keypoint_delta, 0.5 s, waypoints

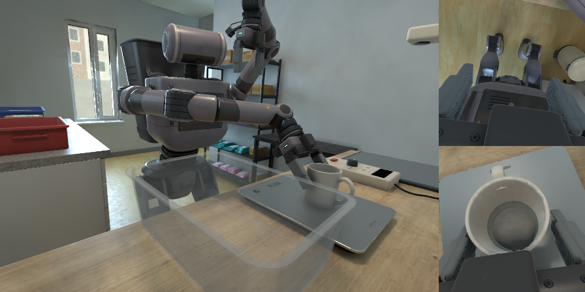R 265 207 541, 40 71 -58, -82 0 -57, 94. L 96 -81 801, 0 100 0, -76 0 -64, 94. Camera 292, 1 23 97, 100 -4 0

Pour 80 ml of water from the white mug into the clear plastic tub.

R463405523477532531477531531 L500500500
